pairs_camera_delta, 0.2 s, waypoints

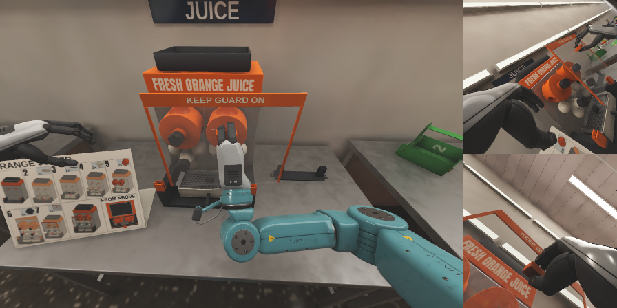R -13 -49 375, -6 -66 75, 1 -75 -66, 10, tips 15 32 124, 23 58 125, 6 58 125. L -391 -8 402, 37 36 86, -53 84 -12, 54, tips 15 -13 125, 23 -81 125, 6 -81 126. Base. Head 3 39. Camera 593, 0 -77 -63

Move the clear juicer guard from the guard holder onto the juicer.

R: position x=-44 y=+3 z=-2 rotation rx=+0.5 ry=+2.3 rz=+1.9 grip=-10 thumb thumb_x=+2 thumb_y=+23 thumb_z=-9 index index_x=-2 index_y=-9 index_z=-3 middle middle_x=+0 middle_y=-9 middle_z=-5 | L: position x=+0 y=+0 z=+0 rotation rx=+0.0 ry=+0.1 rz=+0.0 grip=+1 thumb thumb_x=+0 thumb_y=+1 thumb_z=+0 index index_x=+0 index_y=+0 index_z=+0 | base forward=+0 left=+0 turn_left=+0.0 | head pan=-0.1 tilt=+0.0
